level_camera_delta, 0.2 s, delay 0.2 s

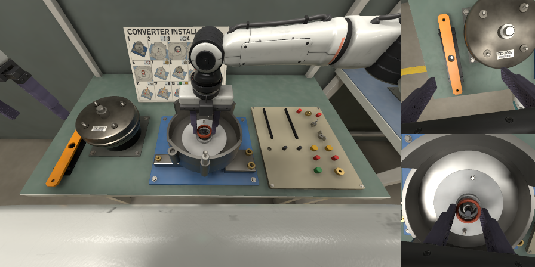R 13 406 277, 0 100 0, 100 0 -1, 49. L -436 304 259, 0 100 0, 100 0 -1, 128. Base. Head 0 57. Camera 517, 0 84 54, 100 0 0

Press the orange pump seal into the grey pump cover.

R500514499500500500488 L500500500 B500500500 E501500
